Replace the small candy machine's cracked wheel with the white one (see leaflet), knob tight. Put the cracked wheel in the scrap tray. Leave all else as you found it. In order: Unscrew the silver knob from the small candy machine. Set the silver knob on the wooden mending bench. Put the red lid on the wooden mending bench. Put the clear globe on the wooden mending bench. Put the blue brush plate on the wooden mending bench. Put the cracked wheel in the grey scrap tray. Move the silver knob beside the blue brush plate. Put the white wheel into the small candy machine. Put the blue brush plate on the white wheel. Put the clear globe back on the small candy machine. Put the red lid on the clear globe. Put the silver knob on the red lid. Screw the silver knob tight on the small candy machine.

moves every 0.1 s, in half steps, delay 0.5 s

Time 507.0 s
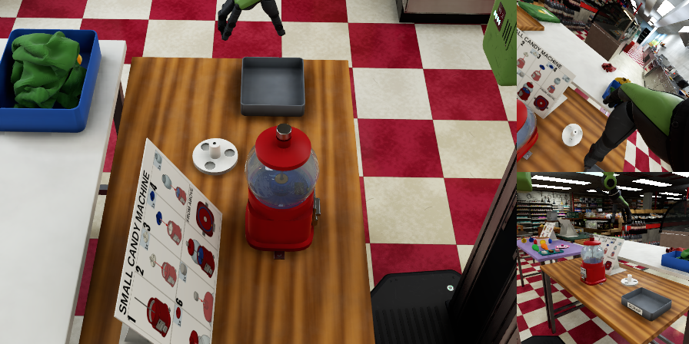C551 R497749551500600500400500491096t515488623i521606624m504606625r487607622e547636574

hold
B497500505
B489500518
R501498499 B478499535
R504496496 B469499550
B463498560
B460498565
R501500499 B460498564
B464498558
B471498548
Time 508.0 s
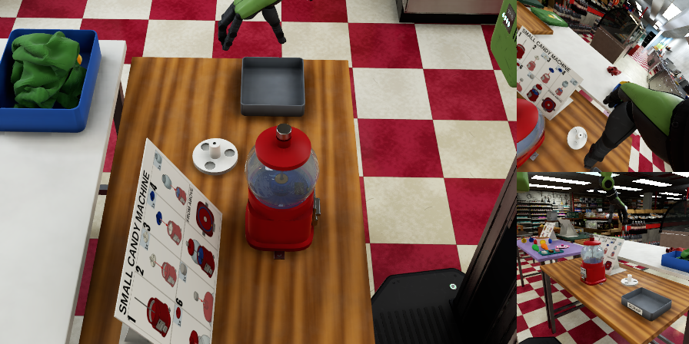C551 R498750544500600500401500486096t515488623i521606624m504606625r487607622e547636570

B480499531
R497502500 B491500513
R496502504
hold
hold
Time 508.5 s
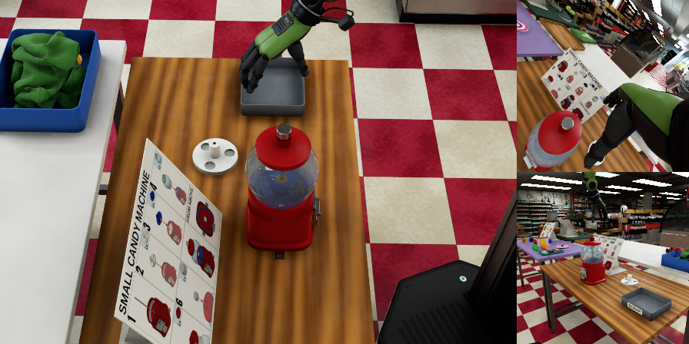C551 R510749513500600500408500461096t515488623i521606624m504606625r487607622e550636551

hold
hold
hold
hold
hold
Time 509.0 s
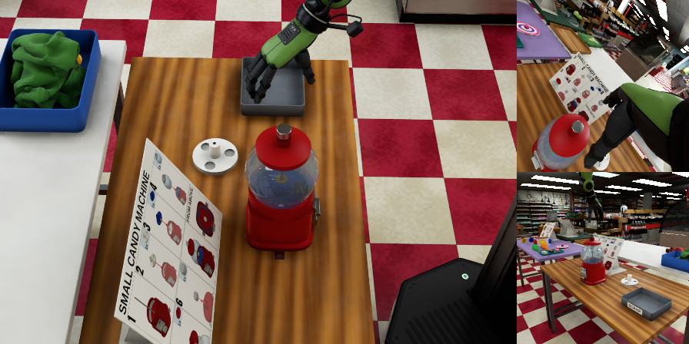C551 R512750509500600500409500458096t515488623i521606624m504606625r487607622e552636548

R500504500
R500514500e500514500
R501528499e501532501
R501540499e500540500
R499538499e500536500
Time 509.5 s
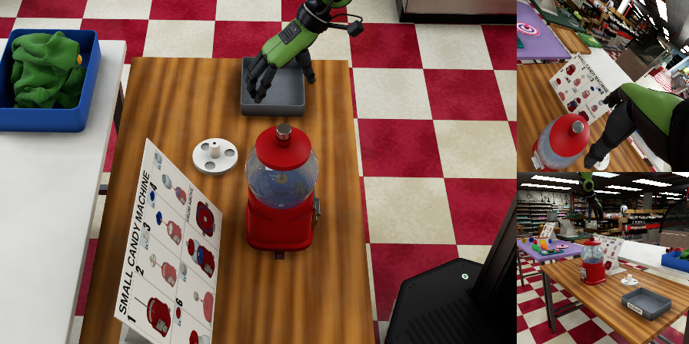C551 R513749509500600500409500458096t515488623i521606624m504606625r487607622e552636548

R497524500e500524500
hold
hold
hold
hold
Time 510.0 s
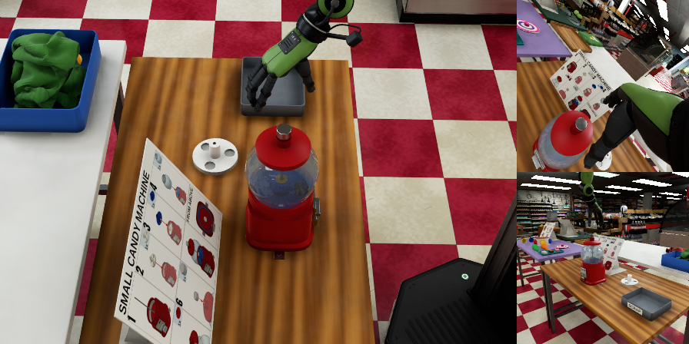C551 R513756509500600500409500458096t515488623i521606624m504606625r487607622e551642548

hold
R488488510499502507500
R474474522496504516500
R460460539496508524500
R452452554497512530500
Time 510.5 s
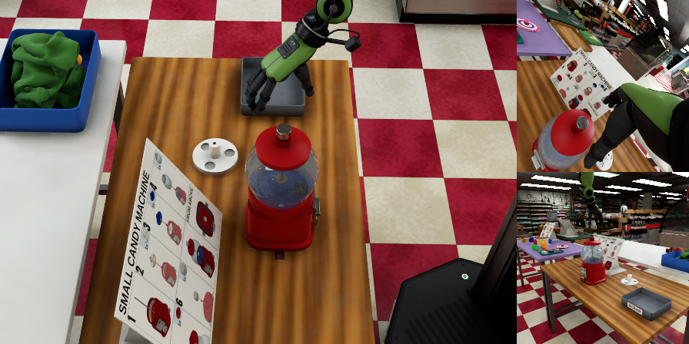C551 R512758509500600500409500458096t515488623i521606624m504606625r487607622e551645548

R451450561497514530500
R455450562498516531500
R461452565499518530500
R468456569501520528500
R475462573502524527500
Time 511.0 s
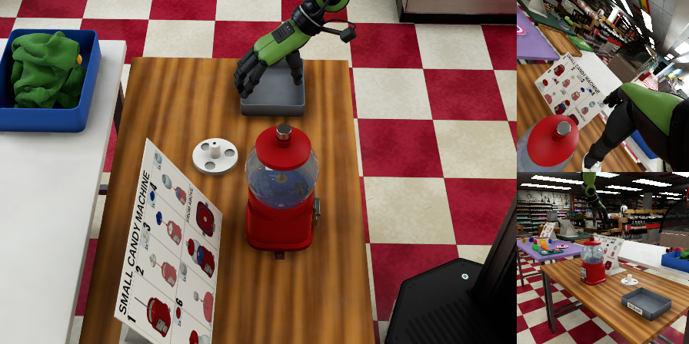C551 R505751515486599498408486462096t515488623i521606624m504606625r487607622e555645557

R482466574501526525500
R488474574501528523500
R495486572502530518500
R503498564502530513500
R508506555500530508500e546606530
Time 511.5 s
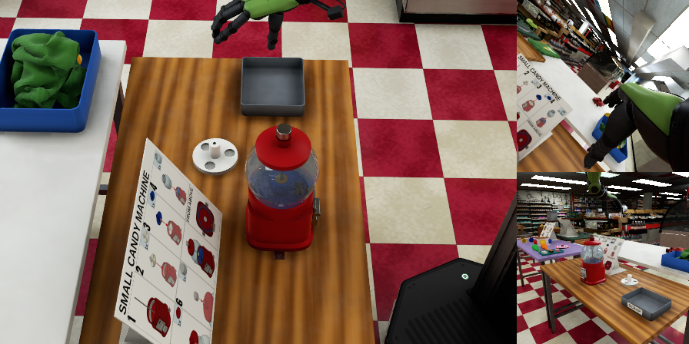C551 R493738534459591502411460478096t515488623i521606624m504606625r487607622e567654580

R514518544500530503500e547638517
R519530529499530499500
R523540508497526492500
R524544490494522486500
R525548465492518482500
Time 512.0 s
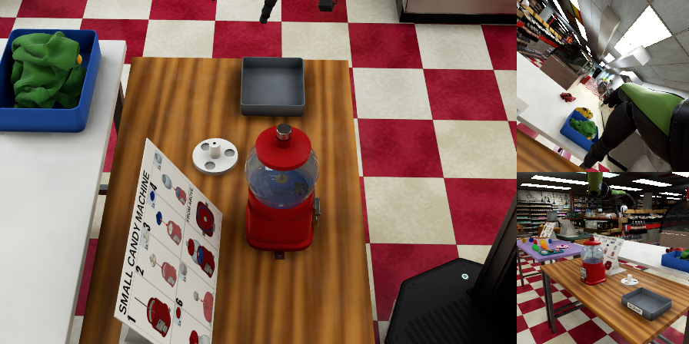C551 R491734554447583516416446501096t515488623i521606624m504606625r487607622e581676597

R526550447491512478500
R527546431490506476500
R526538417488500475500
R523528409488494475500
R523522406488490478500
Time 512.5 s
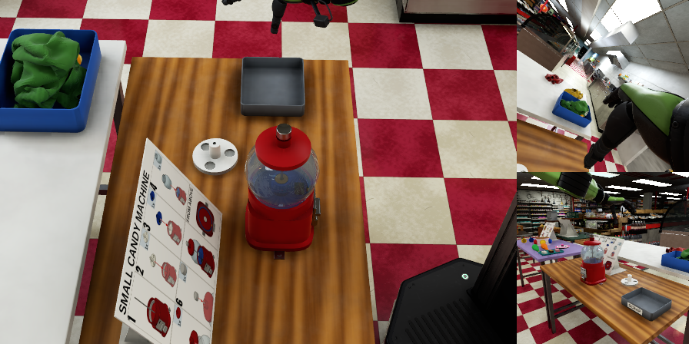C551 R496744558457587525416451523096t515488623i521606624m504606625r487607622e591714594

R523514403487488479500
R523506403488486480500
R522498402490482482500
R523492403490480482500
R521490417491482486500
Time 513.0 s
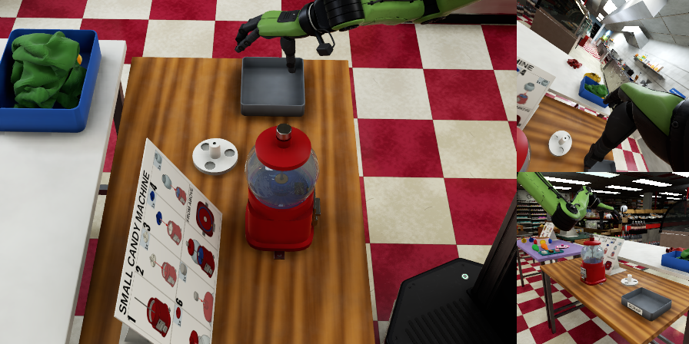C551 R505756535481597515407477529096t515488623i521606624m504606625r487607622e590741569

R515490437493486490500
R509494467
R504498490499498499500
hold
hold
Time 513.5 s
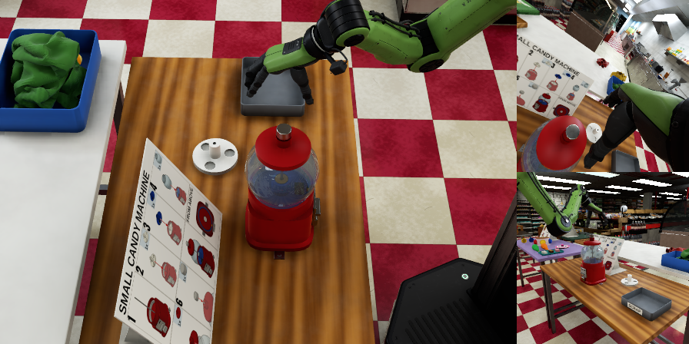C551 R512756509497600503401497515096t515488623i521606624m504606625r487607622e586751543

R500500497
Ri499500500m500496500
Ri498500500m500476497r500484501
Ri496500500m501449480r500456492
Ri495500500m502445456r502438465
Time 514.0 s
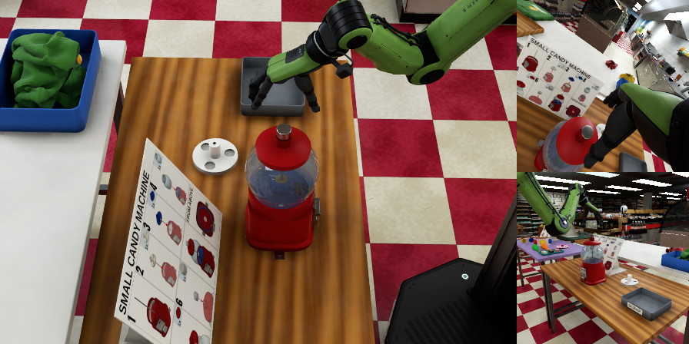C551 R513755503500600500401500510096t515488623i521606624m504606625r487607622e585752534

Rm502466457r503452448
Rm501488473r502478458
Rr501496480
Rm500499495r500499493
Rt500502501i500498501r500501495
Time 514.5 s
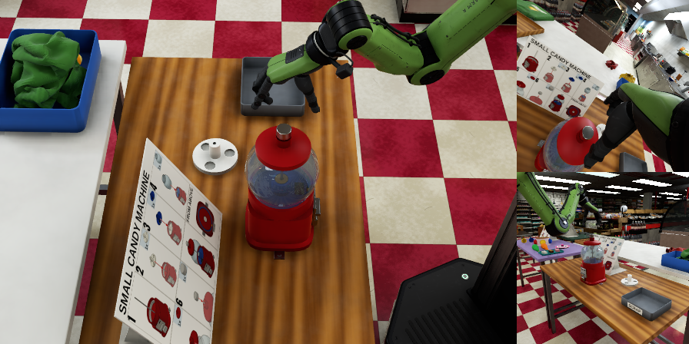C551 R513755503500600500401500510083t515488623i518605624m505566614r487574619e585752534

R500508500500500500500t500510501i500489501
R500520500t500512501i500488501
R500526500500498500500t500513501i500488500
R501528499i500490500
R501526499500498500500i500489500
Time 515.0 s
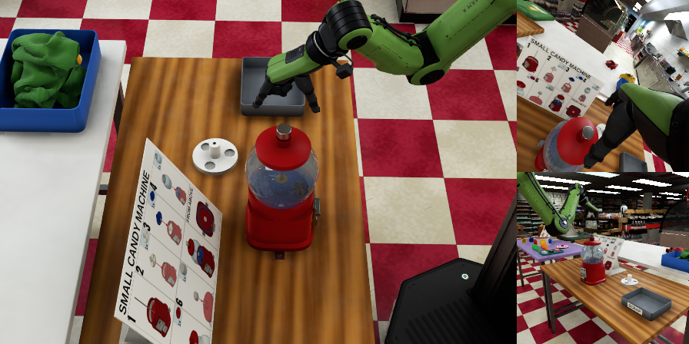C551 R513755503500600500401500510071t515488623i515604624m506544576r490539569e585752534

R500526500500498500500t500503498i500489500
R500526500500498500500t500508499i500495500
R500528500500498500500t500510500i500495500
R501528499500496500500t500511500
R501526499t500509499i500488498m500500499
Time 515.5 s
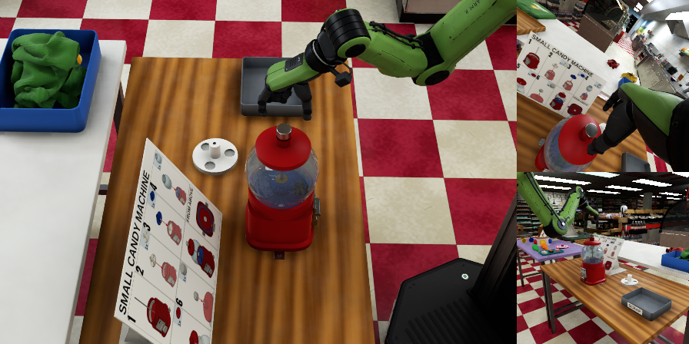C551 R513761503500600500400500509046t515504626i515586626m506544575r490540566e588754535

R500524500t500499500i500499500
R500522500500498500500t500502500i500497500
R500514500i500505500m500500501
hold
hold
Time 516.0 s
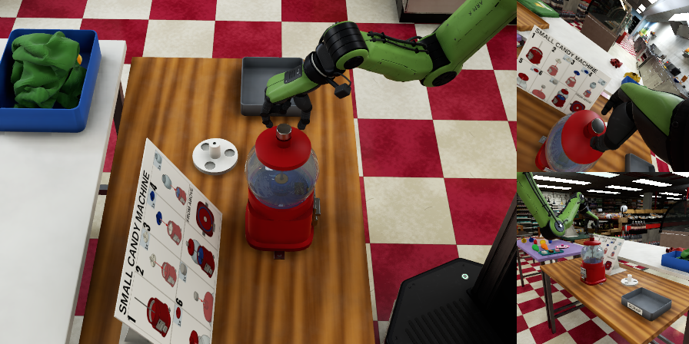C551 R513768503500600500400500506030t515515625i515576626m506544575r490540566e592755537

hold
Rt500505500i500496501
Ri500496501
Rt500505500
Rt499504500i499494500
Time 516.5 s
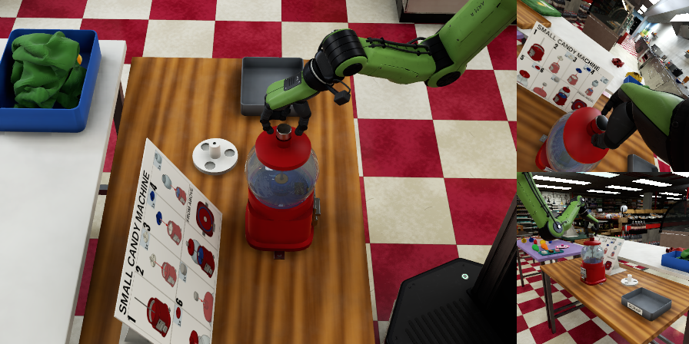C551 R513772503501600500400501505026t515518624i516575625m506544575r490540566e594756537

Rt499504500i499494500
Rt500504500i500493500
Rt500501500i500497499
Rt500506499i501492498m500500498r500500499
Rt501512497i502487496m500500497r500500497
Rt501515496i502485496m500500497
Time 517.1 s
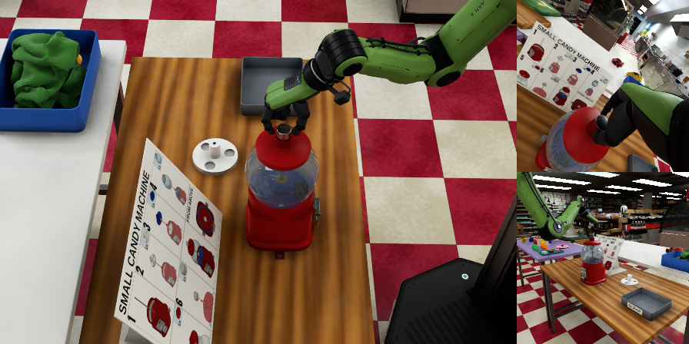C551 R513772503501600500400501505019t515524624i515571626m506544575r490540566e594756537

Rm500500497r500500497
Rt501515496i502485496m500500497r500500497
Rm500500497
Rm500500497r500500497
hold
Rm500500497r500501497
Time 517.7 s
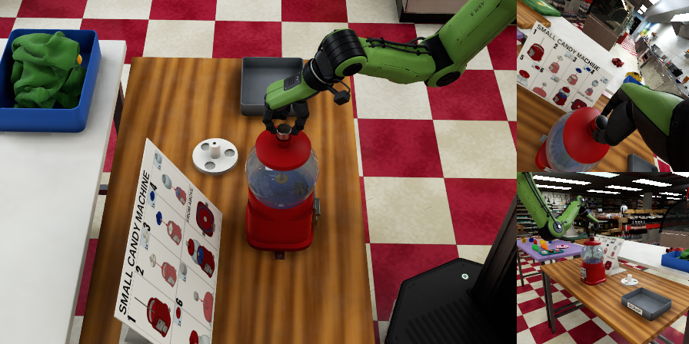C551 R513772503501600500400501505015t515526624i515567625m506544572r490540563e594756537

hold
Rm500500497r500501498
hold
Rt500514496m500501498r500501499
hold
hold
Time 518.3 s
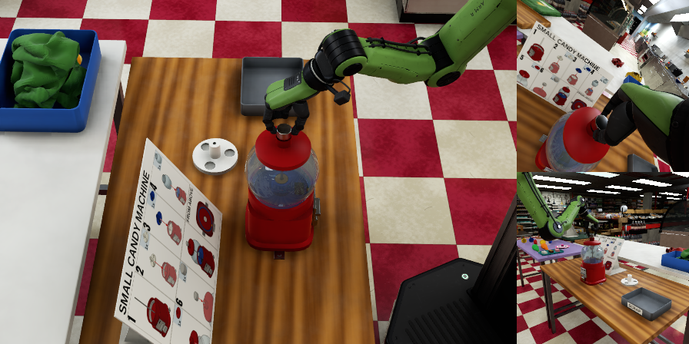C551 R513772503501600500400501505015t515526624i515567625m506544567r490541559e594756537

hold
Rt501510498i502490498m500500501r500500501
Rt500497500i500503500m500500502r500499502
Rt500495500i500505500m500500503r500499503
Rm500500503
Rr500500502
Rm500500502
Rt500501500i500499500r500500502
Rt500506499i500494499m500500502
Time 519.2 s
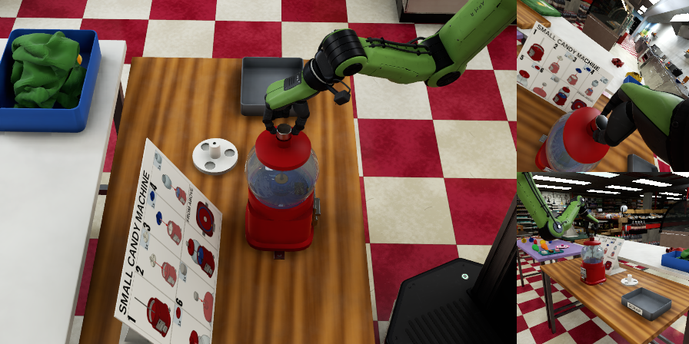C551 R513772503500600500400500505018t515524624i515569626m506545565r490542558e594756537

Rt501513498i501487498
Rt501518496i502482496
Rt498517496i503482496r500500501
Rt497516496m500500501
Rt496517496i504483495
Rt497518496i504483495
R500500500t498519496i505482494
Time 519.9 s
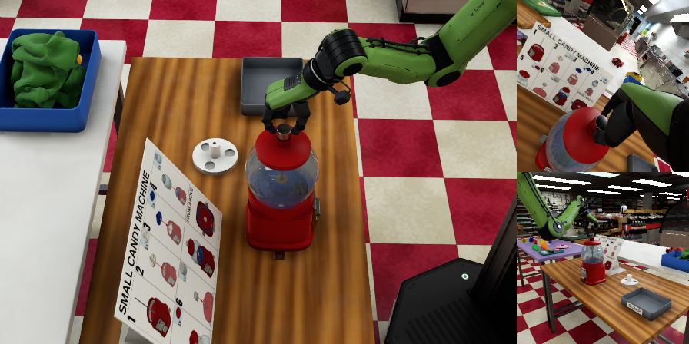C551 R513772503500600500400500505016t515525624i515568625m506545569r490541561e594756537

Rt499520497i504482495
Rt500520497i502481495
Rt502520497
Rt504520497i498482495
Rt497503500i503498500
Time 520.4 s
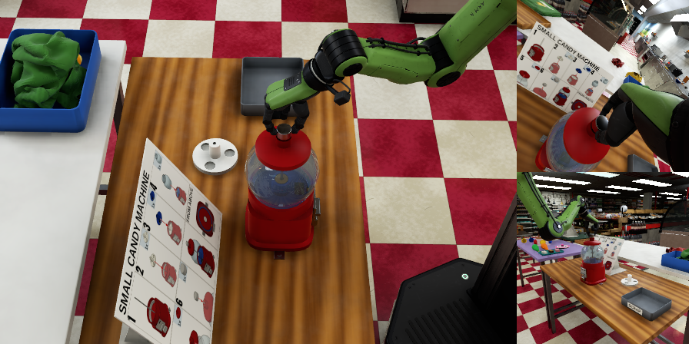C551 R513772503500600500400500505014t510526624i518566625m506545570r490541562e594756537

Rt496499500i505501500
Rt496497500i503503500
Rt500495500i500504500m500500501
Rt507493500i493507500
Rt514492500i486508500
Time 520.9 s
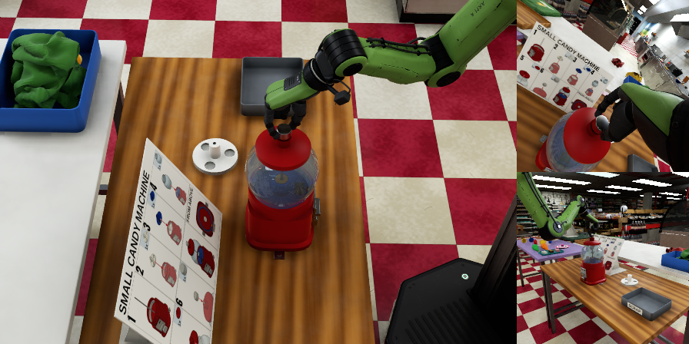C551 R513772503500600500400500505006t501532624i529561626m506545570r490541562e594756537

Rt516493500i484506500
Rt512499499i490500499
Rt506508498i496491498
Rt503516497i501484497
Rt502518496i502483496
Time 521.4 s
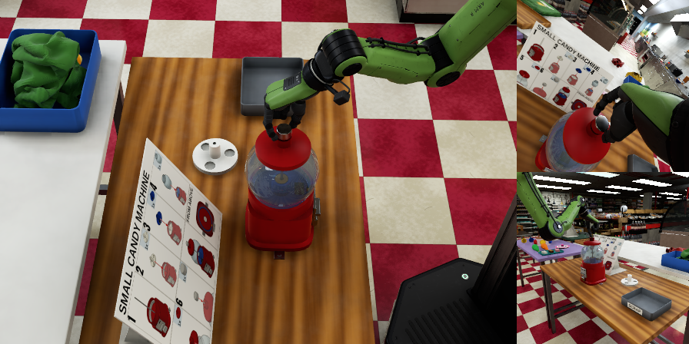C551 R513772503501600500400501505012t499528624i531565626m506545571r490541562e594756537

Rt498517497i502483496
Rt497517496i503483495
Rt497517496i504483495
Rt497519496i504482495
Rt498520496i504482495
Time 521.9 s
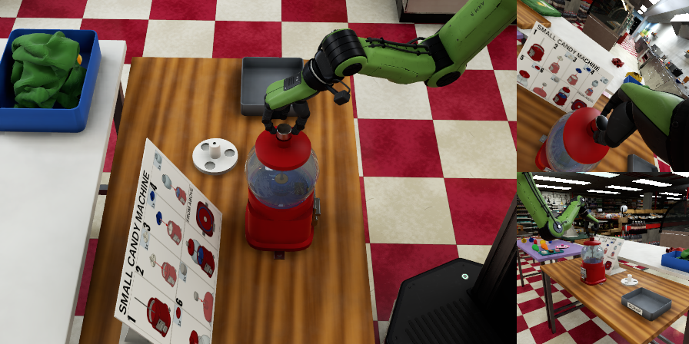C551 R513772503501600500400501505016t515525624i516567625m506545571r490541562e594756537

Rt499521496i502481494
Rt500521497i501481495
Rt503520497i499481495
Rt505519497
Rt497500500i503500500
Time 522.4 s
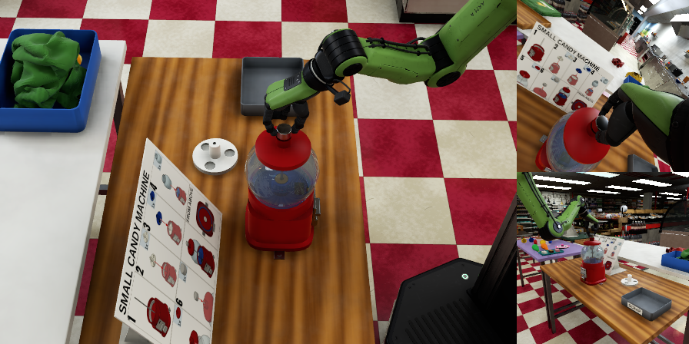C551 R513772503500600500400500505014t509526624i520566626m506545571r490541562e594756537

Rt496497501i504503500
Rt498496501i502505500
Rt504493500i496507500
Rt512492500i488508500
Rt516492499i484507500
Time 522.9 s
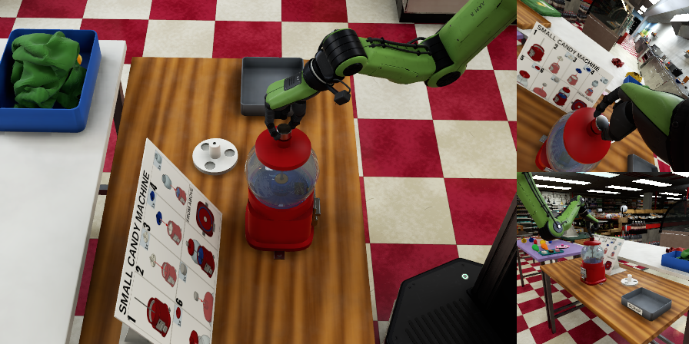C551 R513772503500600500400500505004t499533624i530560626m506545571r490541562e594756537

Rt514496499i487503499
Rt508504499i493495499
Rt504514497i499486497
Rt502518496i502482496
Rt498517496i503483496
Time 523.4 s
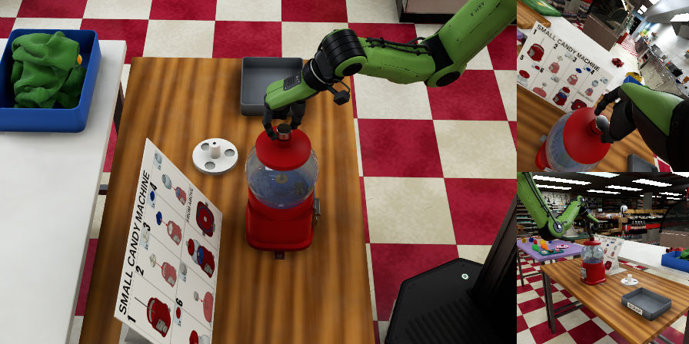C551 R513772503501600500400501505015t502526625i528568626m506545571r490541562e594756537

hold
Rt497517496i503483495
Rt497518496i504483495
Rt497519496i504482495
Rt498520496i504482495
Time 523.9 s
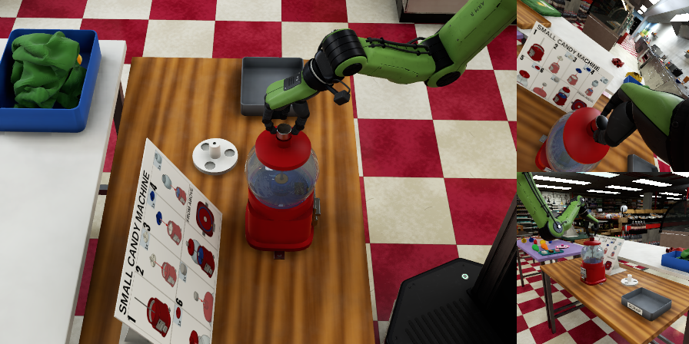C551 R513772503501600500400501505015t515525624i515567625m506545571r490541562e594756537

Rt500521497i502481495
Rt501521497i500481495
hold
Rt496502500i503498500
Rt496499500i505501499
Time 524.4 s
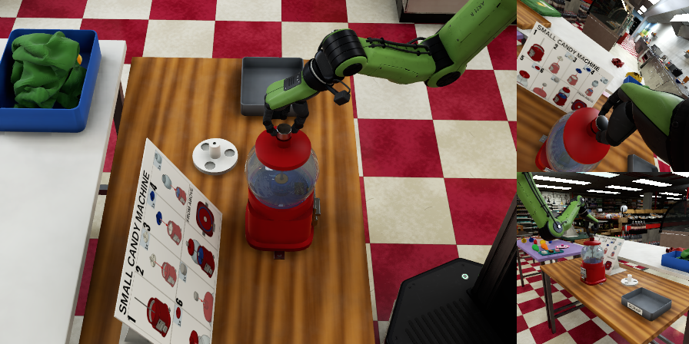C551 R513772503500600500400500505013t508527624i521566626m506545571r490541562e594756537

Rt496498500i504502499
Rt501495500i499505500
Rt509492500i491508500
Rt516491500i485508500
Rt516493500i485506500
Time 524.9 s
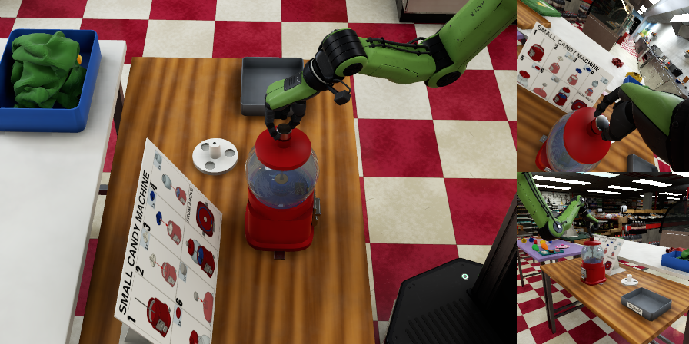C551 R513772503500600500400500505006t499532624i530561626m506545571r490541562e594756537

Rt511501499i491499499
Rt505511498i497489498
Rt502518496i501482496
Rt497517496i502483496
hold
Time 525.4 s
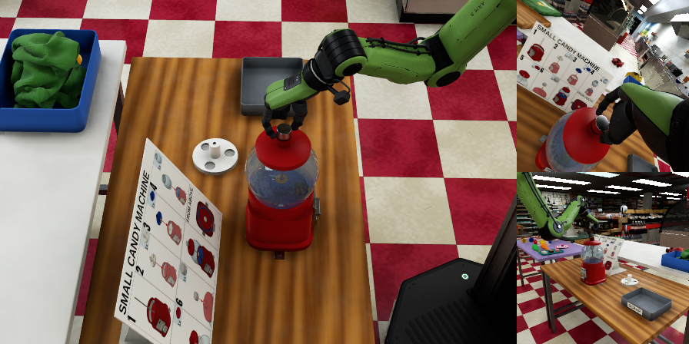C551 R513772503501600500400501505017t505525624i524569625m506545571r490541562e594756537

Rt497517496i503484496
Ri505483495
Rt497519496i505483495
Rt498520496i505482495
Rt499521497i502482495
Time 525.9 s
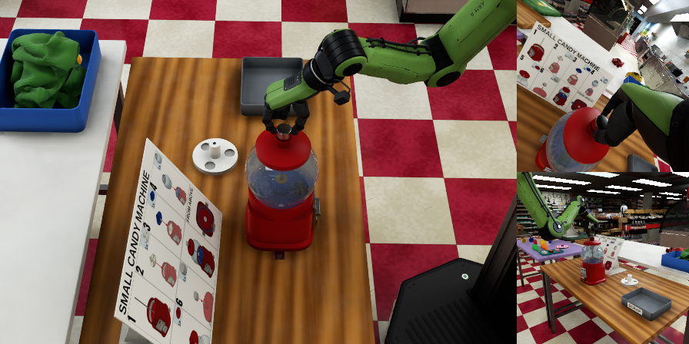C551 R513772503500600500400500505015t514526624i515567625m506545571r490541562e594756537

Ri500482495
Rt503520497i498482495
Rt496503500i504497500
Rt495501500i504500500
Rt495498500i504502500
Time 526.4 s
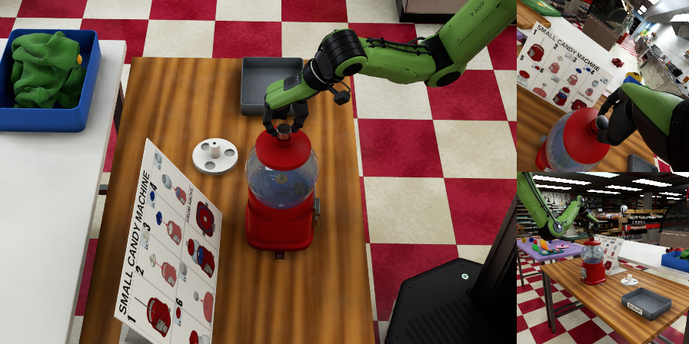C551 R513772503500600500400500505012t507527624i523565625m506545571r490541562e594756537

Rt499497500i501504500
Rt506493500i495507500
Rt513491500i487508500
Rt517492500i484507500
Rt513498499i488502499
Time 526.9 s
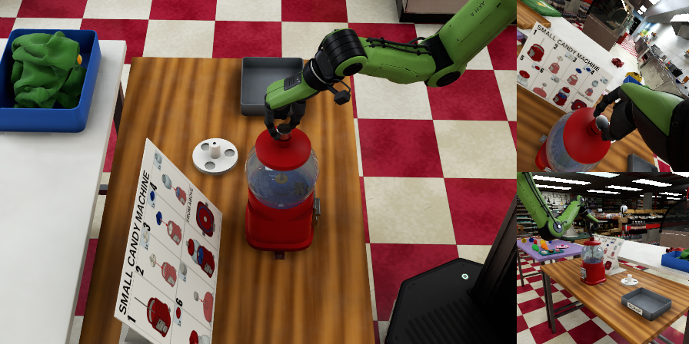C551 R513772503500600500400500505006t498531624i531561626m506545571r490541562e594756537

Rt507507498i494493498
Rt503515497i500484497
Rt502518496i502482496
Rt498516496i503483496
Rt497516496
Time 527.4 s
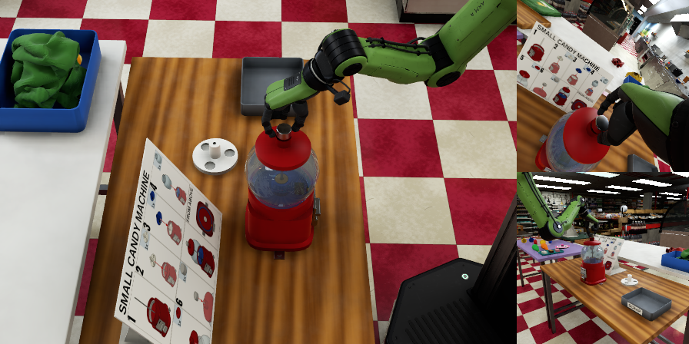C551 R513772503501600500400501505020t508523625i521571626m506545571r490541562e594756537

Rt496517496i504483495
Rt497518496i504483495
Rt498519496i505483495
Rt499520496i503482495
Rt500521497i501482495
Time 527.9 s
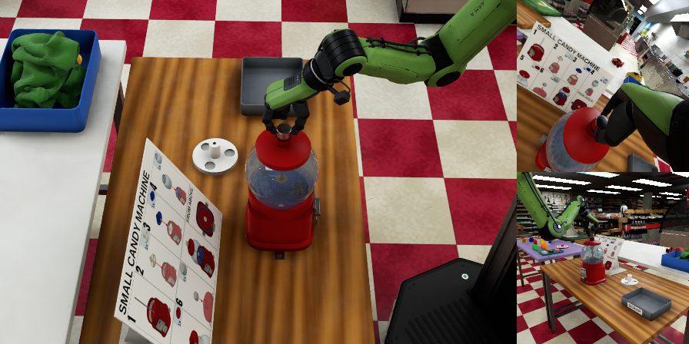C551 R513772503500600500400500505015t515526624i515567625m506545571r490541562e594756537

Rt502520497i499482495
Rt504520497
Rt496502500i504499500
Rt495498500i504502500
Rt496497500i503503500
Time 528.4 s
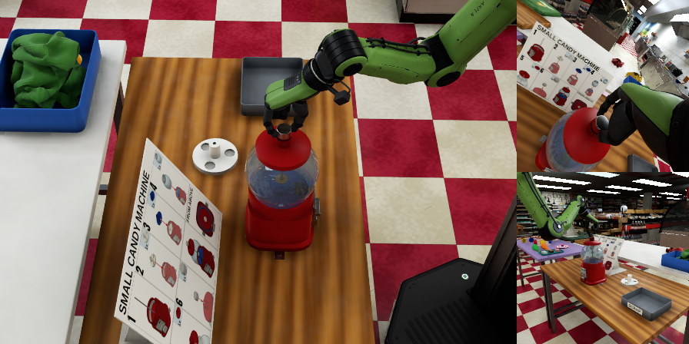C551 R513772503500600500400500505011t506528624i524564625m506545571r490541562e594756537

Rt503494500i498506500
Rt511492500i491508500
Rt517492500i485508500
Rt515495500i486504500
Rt509502499i492497499
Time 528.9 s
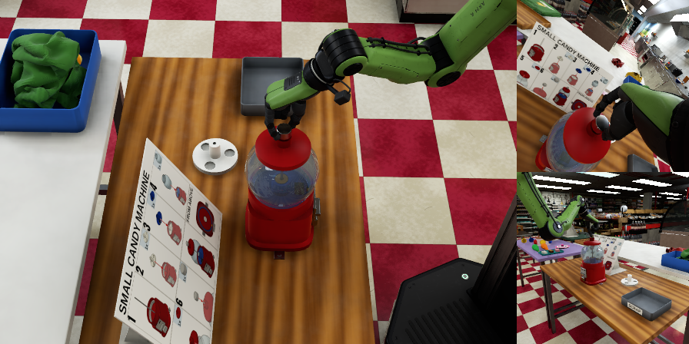C551 R513772503500600500400500505006t498532624i532561626m506545571r490541562e594756537

Rt504512498i498487498
Rt502518496i501482496
Rt498517496i502483496
Rt497517496
Rt497517496i504483495
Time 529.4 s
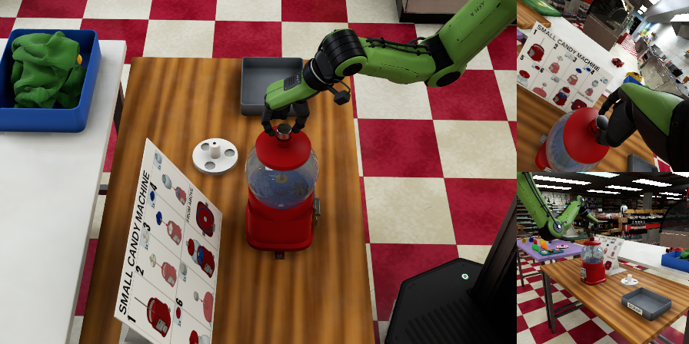C551 R513772503500600500400500505019t510523624i521571626m506545571r490541562e594756537

Rt497518496i504483495
Rt498519496i504482495
Rt498520496i503482495
Rt500521497i502482495
Rt501521497i500482495
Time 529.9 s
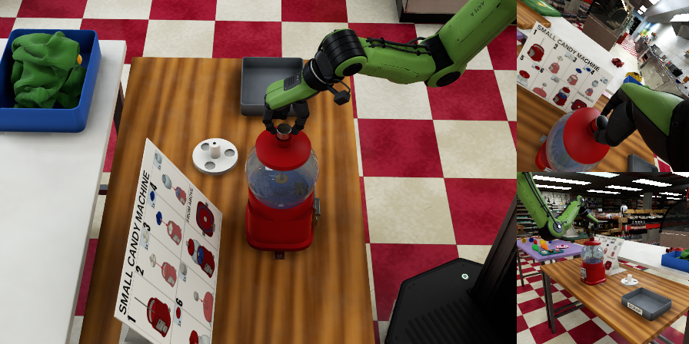C551 R513772503500600500400500505015t513526624i516567625m506545571r490541562e594756537

Ri499482495
Rt497503500i504497500
Rt496499500i505501500
Rt496498500i504503500
Rt500496500i500505500
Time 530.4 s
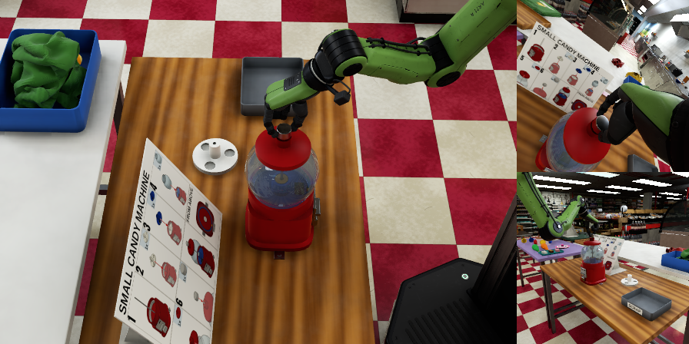C551 R513772503500600500400500505010t504529624i525564626m506545571r490541562e594756537

Rt507492500i493507500
Rt514491500i486508500
Rt516493500i484506500
Rt511499499i489500499
Rt506509498i496491498
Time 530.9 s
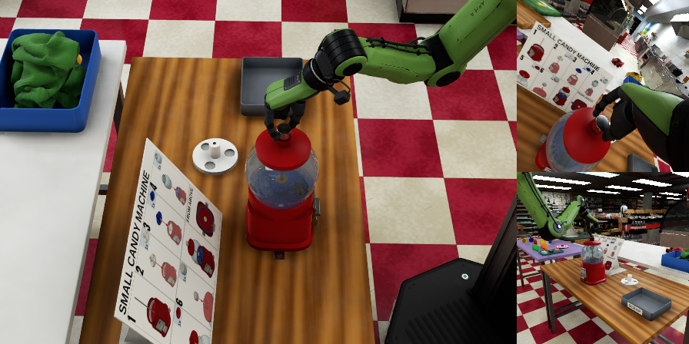C551 R513772503501600500400501505007t497531624i533562626m506545571r490541562e594756537

Rt503517497i501483497
Rt502518496i502483496
Rt498517496i502483495
Ri503483495
Rt497517496i504483495
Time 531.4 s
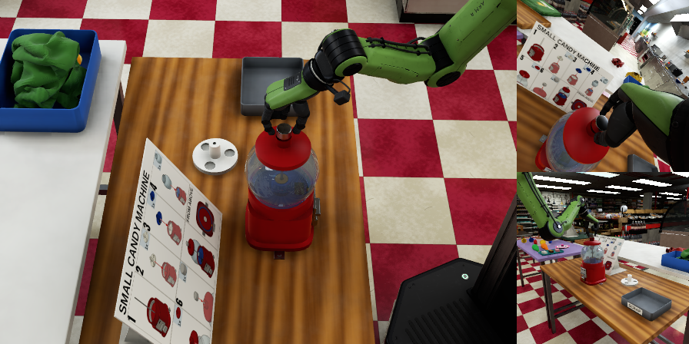C551 R513772503500600500400500505021t512522624i518571626m506545571r490541562e594756537

Rt497519496i504483495
Rt498520496i504482495
Rt499520497i503481495
Rt500521497i502481495
Rt502521497i499481495
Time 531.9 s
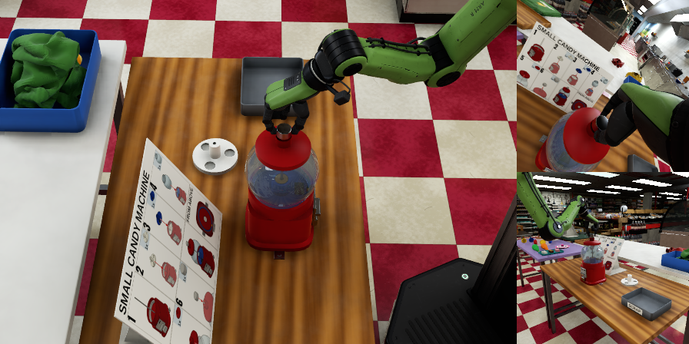C551 R513772503500600500400500505015t513526624i516567625m506545571r490541562e594756537

Ri496482494
Rt497500500i503500500
Rt496497500i504503500
Rt498496500i503504500
Rt504493500i496507500
